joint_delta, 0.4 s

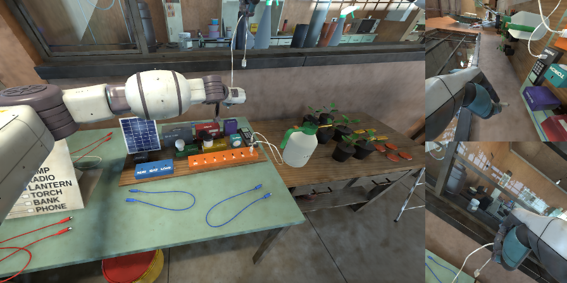R joints 138 23 -80 68 74 -63 29, 966 -6 550, 28 9 -96, 90 33 30, 0, tips 24 49 134, 28 65 136, 9 56 79. L joints 116 35 -91 96 32 -42 5, 933 23 219, 75 23 -62, -38 92 -12, 0, tips 21 -47 153, 25 -70 155, 9 -54 93. Torso joints 397. Base. Camera 232 12 575, 75 10 -66, 14 -99 0

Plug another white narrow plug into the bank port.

R498500500499499502499501t501506497i501495497m500499500 L499498500497500501500500t501488496i502512496m500501496 B500500500
